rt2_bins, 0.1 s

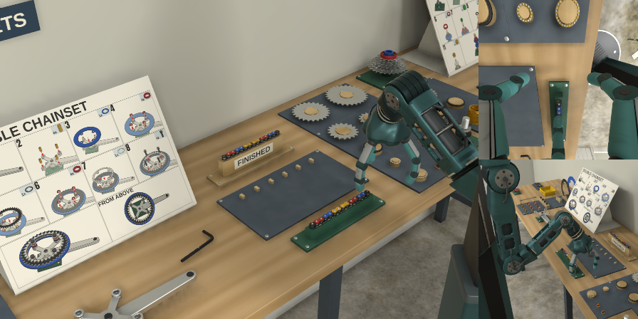R 298 178 65, -1 1 -100, -97 -24 0, 107, tips 0 -61 153, 53 31 153, -55 32 156. Base. Camera -808 364 843, 82 9 -56, 9 -100 -3

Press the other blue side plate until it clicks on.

0 120 136 133 128 128 128 71 128 128 128 128 128 128 128 128 128 128 128 128
